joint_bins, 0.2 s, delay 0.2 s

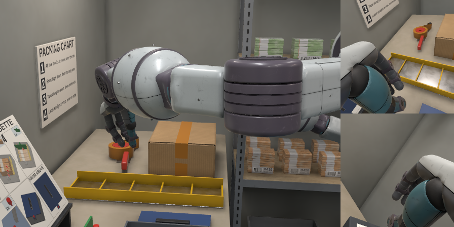R joints 4 39 13 122 -9 -49 46, 637 -543 210, 62 -32 -72, 66 -28 70, 30, tips 22 32 153, 30 83 154, 6 84 155. L joints 111 71 -102 108 109 -47 4, 637 278 285, -18 -29 -94, -86 52 1, 14, tips 21 -41 153, 30 -75 154, 6 -75 154. Torso joints 542. Base. Camera 107 1297 660, 36 -90 -25, -93 -37 1

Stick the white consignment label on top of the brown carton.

126 110 132 118 103 155 135 66 128 128 128 128 128 128 128 128 128 128 128 128 128 128 128 128 30 128 128 128 128 128 128 128 128 128 128 128 128 128
